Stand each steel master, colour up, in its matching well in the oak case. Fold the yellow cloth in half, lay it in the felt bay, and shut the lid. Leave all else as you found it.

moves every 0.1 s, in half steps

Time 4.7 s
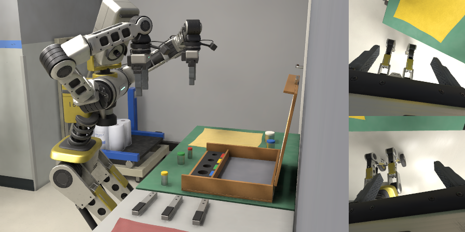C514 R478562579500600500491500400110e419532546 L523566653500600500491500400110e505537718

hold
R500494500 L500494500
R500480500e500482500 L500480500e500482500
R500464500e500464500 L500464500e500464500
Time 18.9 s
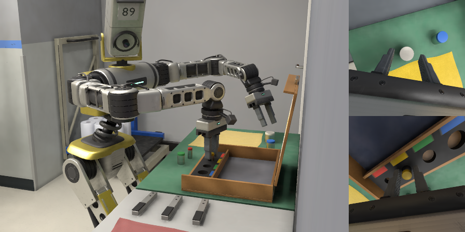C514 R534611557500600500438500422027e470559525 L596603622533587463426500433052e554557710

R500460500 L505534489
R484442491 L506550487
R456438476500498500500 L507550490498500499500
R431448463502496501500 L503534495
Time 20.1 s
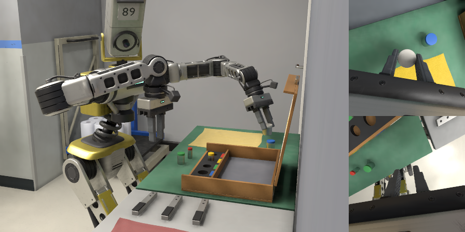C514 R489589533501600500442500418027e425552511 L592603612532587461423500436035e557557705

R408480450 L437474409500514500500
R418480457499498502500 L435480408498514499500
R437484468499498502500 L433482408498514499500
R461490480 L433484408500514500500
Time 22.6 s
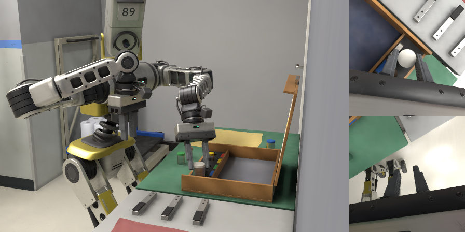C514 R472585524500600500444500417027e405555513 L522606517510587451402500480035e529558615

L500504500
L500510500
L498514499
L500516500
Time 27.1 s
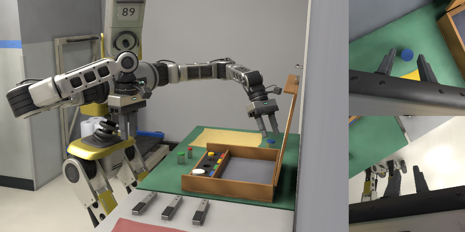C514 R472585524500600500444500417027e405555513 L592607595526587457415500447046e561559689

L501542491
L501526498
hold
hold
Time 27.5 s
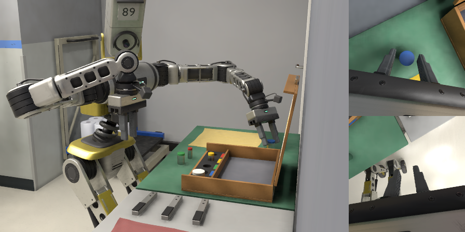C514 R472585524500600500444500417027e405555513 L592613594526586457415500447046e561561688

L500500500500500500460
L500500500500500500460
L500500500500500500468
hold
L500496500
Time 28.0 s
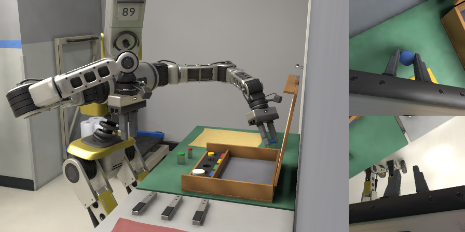C514 R472585524500600500444500417027e405555513 L592613594526586457415500447029e561561688

L498476499
L495452494e500470493
L474444472500502500500e502466477
L450450450500504500500e503474461
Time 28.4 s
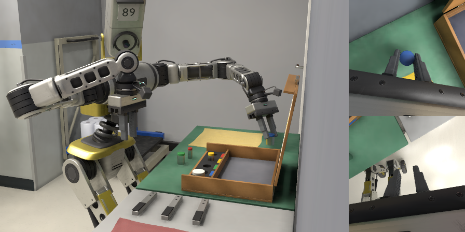C514 R472585524500600500444500417027e405555513 L590605591526587457415500448029e561557686

L434462434501504498500
L429474430500506500500
L426480428500506500500
L427482426500506500500
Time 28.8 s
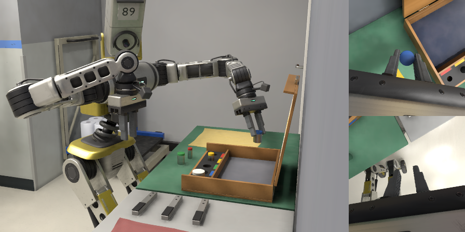C514 R472585524500600500444500417027e405555513 L575599577524587457413500451029e561553673

L427486426500506500500
L427490426498506499500
L426496428498506499500
L426500428499506502500
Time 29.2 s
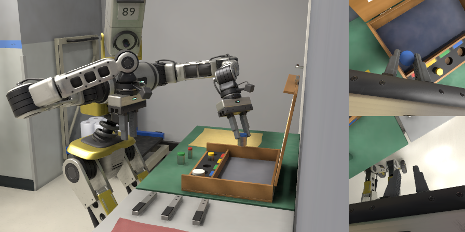C514 R472585524500600500444500417027e405555513 L559597561523587456411501455029e559551657

L427506426499506502500
L427510426500506500500
L426514428500506500500
L428516429498506499500
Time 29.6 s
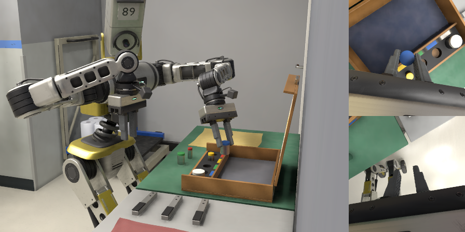C514 R472585524500600500444500417027e405555513 L542599545520587455409500459029e551552640

L429518430498506499500
L431518434500506500500
L445520449
L466522469498502499500
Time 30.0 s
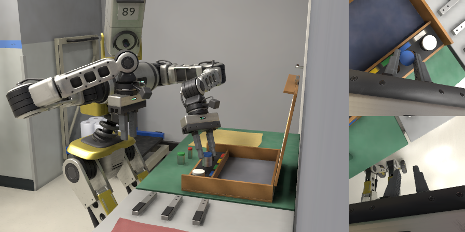C514 R472585524500600500444500417027e405555513 L528604532519587454407500462029e541554625

L486514485
hold
L500498500
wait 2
L500502500
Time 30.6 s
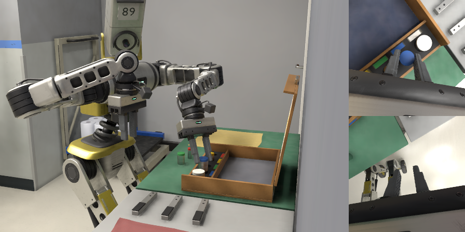C514 R472585524500600500444500417027e405555513 L526606530519586454407500463029e539555624

L501508498
L501514498
L500518500
L499520502
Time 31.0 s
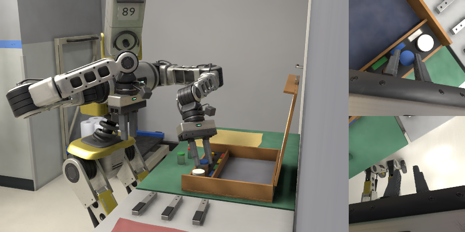C514 R472585524500600500444500417027e405555513 L526608530519586454407501463029e539556623

L500520500
L500510500
hold
hold
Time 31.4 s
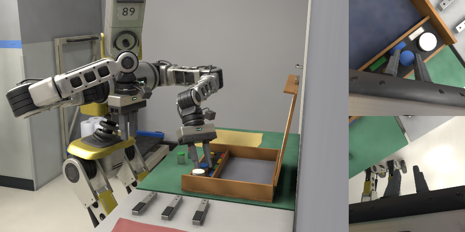C514 R472585524500600500444500417027e405555513 L526611530519586453407500463029e539558623

L500502500502500501515
L500502500502500501508
hold
hold
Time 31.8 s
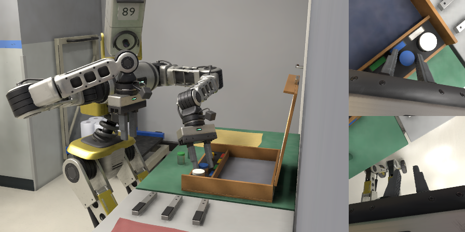C514 R472585524500600500444500417027e405555513 L526611530519587454407500463037e539558623

L499486502
L499460502
L491444516502496501504
L477448543505488503500
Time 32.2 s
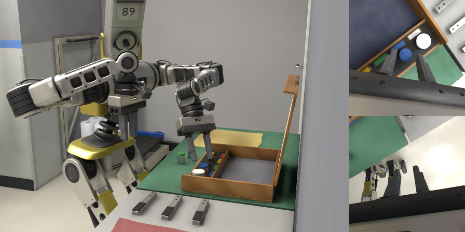C514 R472585524500600500444500417027e405555513 L525603532519587455408500460041e539554624

L465468571508480506500
L455492588510474507500
L449508596513472506500
L448512598514470508500
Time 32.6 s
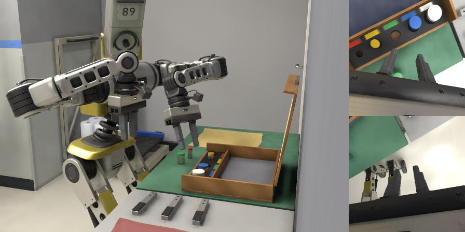C514 R472585524500600500444500417027e405555513 L515601551523591466417500444041e543548629

L455512588511474508500
L463510569510480507500
L478506545507486505500
L489502519
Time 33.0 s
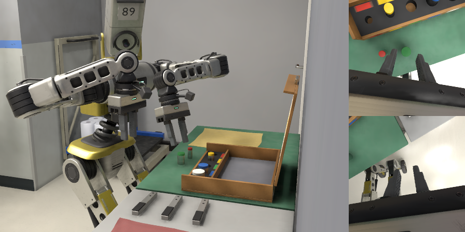C514 R472585524500600500444500417027e405555513 L509602564523594474425500433041e545547632

hold
L500502500503500500500
hold
hold
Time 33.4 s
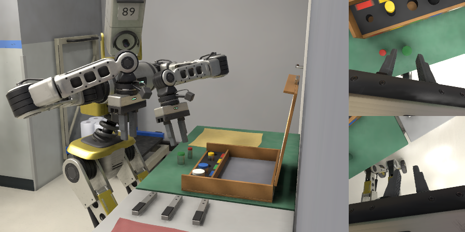C514 R472585524500600500444500417027e405555513 L509603564523594475426501433041e545547631

L505522493
L508544489
L507552490
L503544495499500502500
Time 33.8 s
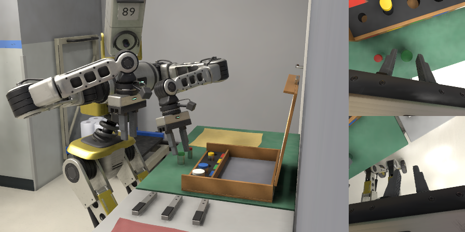C514 R472585524500600500444500417027e405555513 L510611563523594475426500433041e545551630

L501524498
L503508500
hold
hold
L500500500500500500460
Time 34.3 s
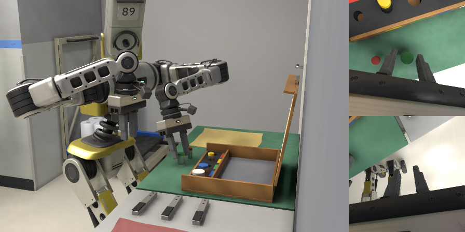C514 R472585524500600500444500417027e405555513 L510613562523594475426500433041e545553630

hold
hold
hold
L500494500
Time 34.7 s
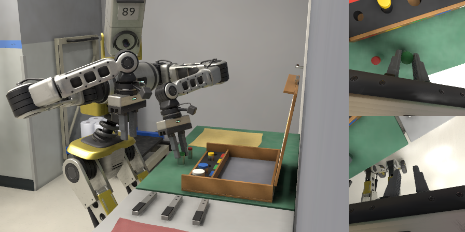C514 R472585524500600500444500417027e405555513 L510613562523594475426500433024e545553630

L501472498
L509450491
L534452470500492500500
L561468445500484500500
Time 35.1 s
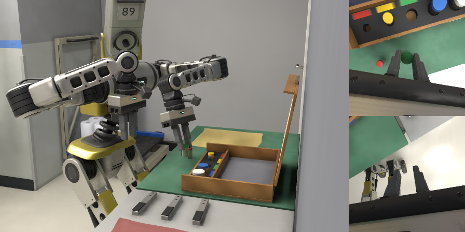C514 R472585524500600500444500417027e405555513 L515605558523594476428500430024e544549630

L573486431500482500500
L574496430498482499500
L558508446498486499500
L540514464498490499500
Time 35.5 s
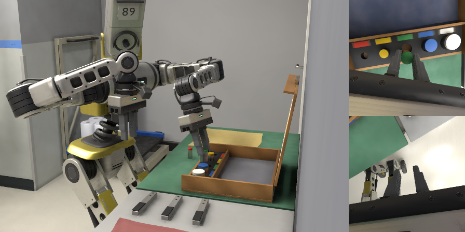C514 R472585524500600500444500417027e405555513 L529605545526594479437500422024e540550625

L520510482
L507504493
hold
hold
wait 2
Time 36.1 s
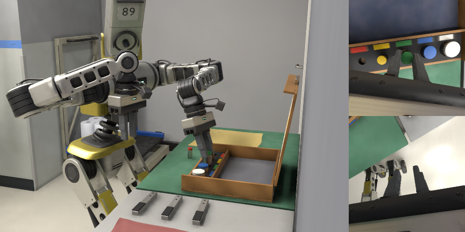C514 R472585524500600500444500417027e405555513 L531606543527594479438500422024e539552624

L499504502
L499508502
L499514502
L499518502
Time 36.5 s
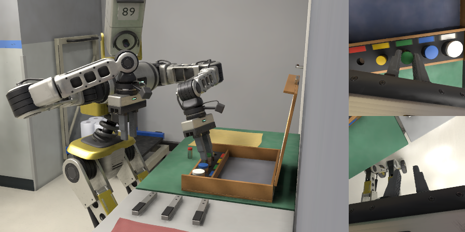C514 R472585524500600500444500417027e405555513 L530608543527594478438500422024e539552624

L499520502
L500518500
hold
hold
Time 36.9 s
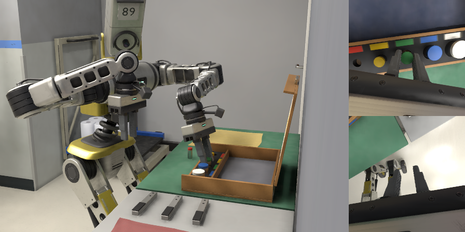C514 R472585524500600500444500417027e405555513 L530611543527594479438500422024e539554623

L500500500
hold
L500500500500500500514
L500500500500500500508
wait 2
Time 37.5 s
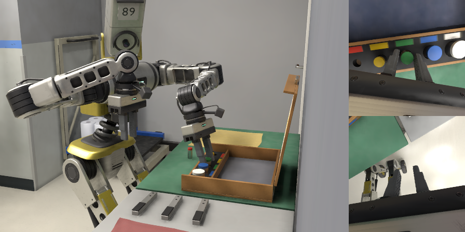C514 R472585524500600500444500417027e405555513 L530611543527594479438500422032e539554623

L500496500
L500476500
L498452503502498501500
L491446520503490502500
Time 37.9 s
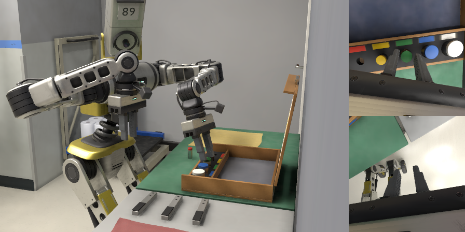C514 R472585524500600500444500417027e405555513 L530606544526594479439500421032e539552624

L482456539504482505500
L475478556503474507500
L470498567503470510500
L468506570505466511500
